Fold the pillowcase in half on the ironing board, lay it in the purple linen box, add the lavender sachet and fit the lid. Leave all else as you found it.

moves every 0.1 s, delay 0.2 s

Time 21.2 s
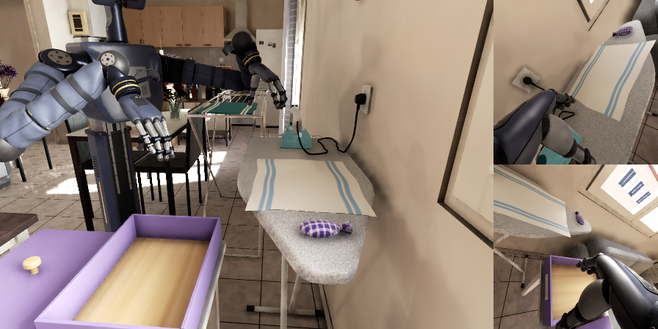C520 R439554422500600500580500441096t515488623i521606624m504606625r487607622l472604602e354546412 L510536498500600500420500560096t515512623i521394624m504394625r487393622l472396602e496524585

hold
L500499500
L499498499500502499500e501494503
L497496499501504498500e501489504
L495494499501506497500e501481506
L494493499501508497500e501474510
L493493501502509497500e501469516
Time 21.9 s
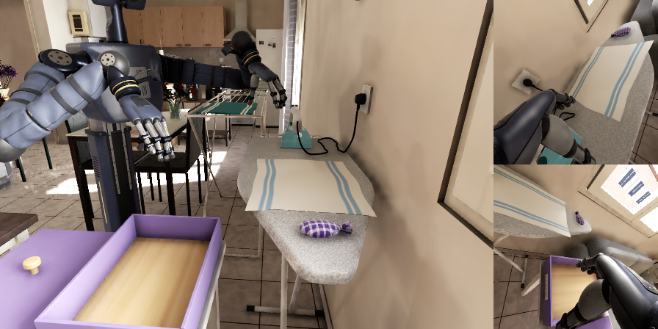C520 R439553422500600500580500441096t515488623i521606624m504606625r487607622l472604602e353546412 L509535498502600501422501563096t515512623i521394624m504394625r487393622l472396602e497519586

Re504505500 L494494504502509498500e498467518
L495495508501508500500e495467522
L495495511500507501500e493469523
L496497513500505502500e492474522
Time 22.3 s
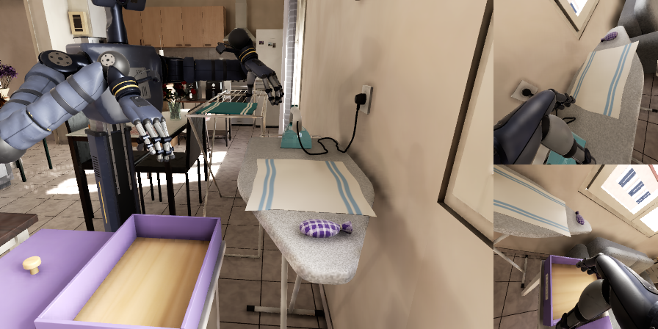C520 R439553422500600500580500441096t515488623i521606624m504606625r487607622l472604602e354547412 L507532499506600503431502572096t515512623i521394624m504394625r487393622l472396602e496505594

L497498513499504503500e490475522
L498499512498503503500e490481520
L498499510498502503500e492488516
L498500508499501503500e494492512
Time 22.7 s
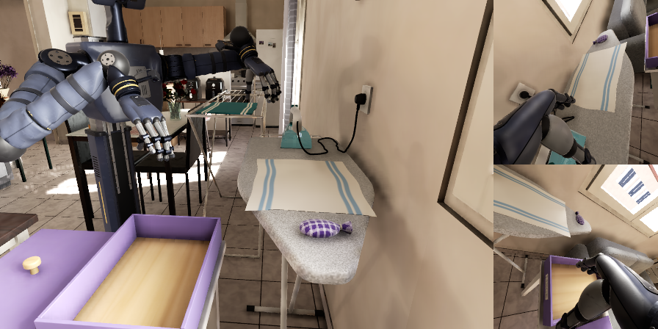C520 R439554422500600500580500441096t515488623i521606624m504606625r487607622l472604602e354547412 L505531504503600502437501577096t515512623i521394624m504394625r487393622l472396602e492495603

L499500505499500502500e496495507
Le498497503
hold
hold
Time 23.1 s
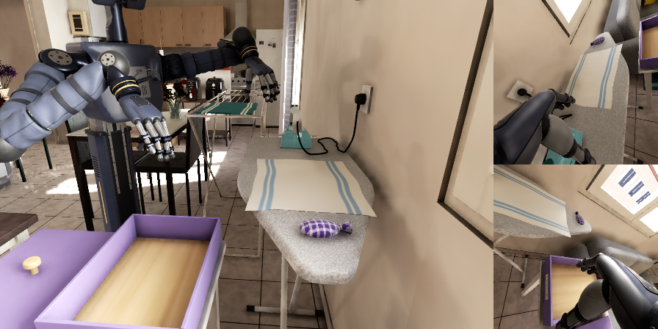C520 R439554422500600500580500441096t515488623i521606624m504606625r487607622l472604602e354547412 L504531507500600500438500578096t515512623i521394624m504394625r487393622l472396602e490492607

hold
hold
B507500495
B519500487
B533499477
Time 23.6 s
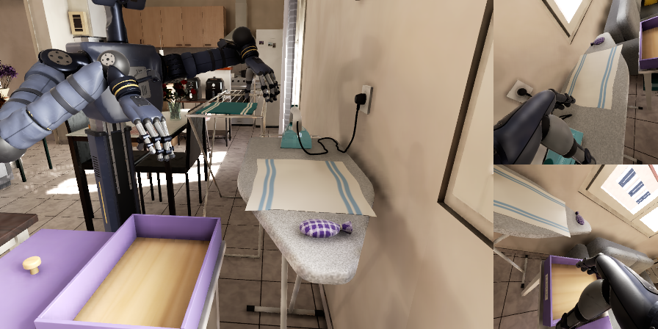C520 R439553422500600500580500441096t515488623i521606624m504606625r487607622l472604602e354547412 L505531507500600500438500578096t515512623i521394624m504394625r487393622l472396602e492492606

R503503496 B545499468
L503502495 B554498463
B558498460
R499500499 B559498459
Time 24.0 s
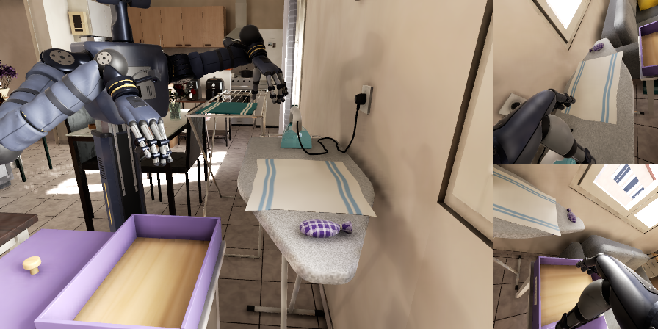C520 R442553407500600500576500435096t515488623i521606624m504606625r487607622l472604602e357547402 L514531487500600500444500583096t515512623i521394624m504394625r487393622l472396602e511492583

B556498462
B549498466
B539499474
B526499483
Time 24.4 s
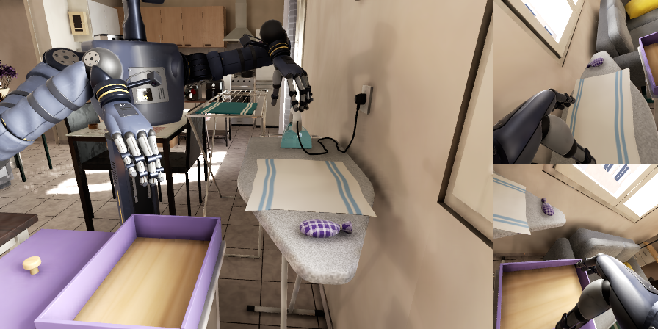C520 R444554382500600500567500426096t515488623i521606624m504606625r487607622l472604602e359547389 L526531453500600500454500589096t515512623i521394624m504394625r487393622l472396602e533492550

R499498504 L499498505 B511500492
hold
hold
L499499501
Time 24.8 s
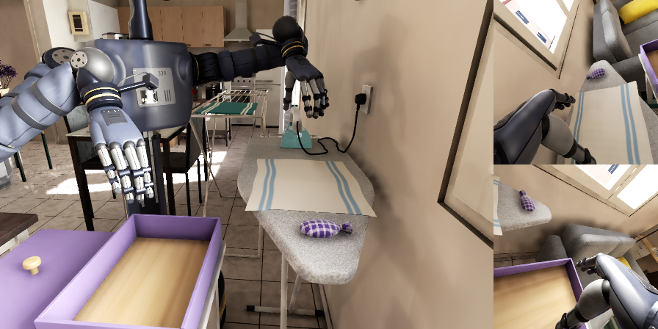C520 R445554373500600500564501423096t515488623i521606624m504606625r487607622l472604602e360547385 L529531440500600501458499591096t515512623i521394624m504394625r487393622l472396602e539492541

hold
hold
hold
hold
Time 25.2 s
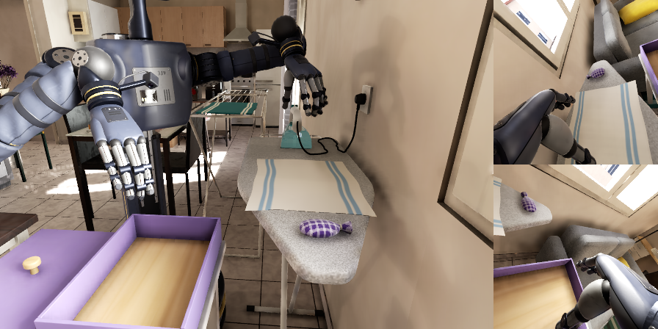C520 R444554374500600500564500423096t515488623i521606624m504606625r487607622l472604602e360547385 L529531441500600500458500591096t515512623i521394624m504394625r487393622l472396602e539492541

hold
hold
hold
Li499500500m500505500r500501500
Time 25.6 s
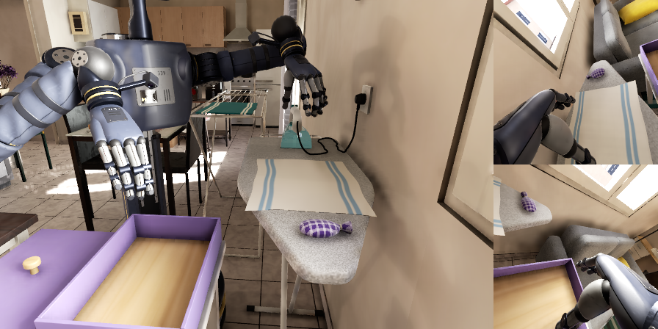C520 R444554374500600500564500423096t515488623i521606624m504606625r487607622l472604602e360547385 L529531441500600500458500591096t515512623i521394624m504394625r487393622l472396602e539492541

Li497500500m500529496r500518501l500505503
Li496500500m501553477r500547490l503533506
Li496500500m502552460r502562461l507560489
Li497500500m502530456r503543450l507556460
